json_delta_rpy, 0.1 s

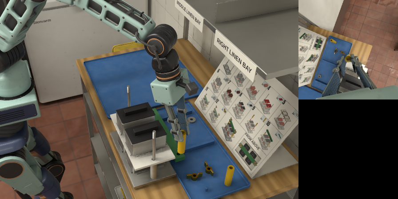R 459 -478 250, 15 -22 -96, -83 -56 0, 21. Base. Camera 102 -1122 970, 29 72 -64, 93 -37 0

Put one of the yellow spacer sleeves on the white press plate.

{"arm": {"position": {"x": -13.1, "y": 10.5, "z": 15.3}, "rotation": {"roll": -0.3, "pitch": 0.0, "yaw": -1.3}, "grip": 0.10}}
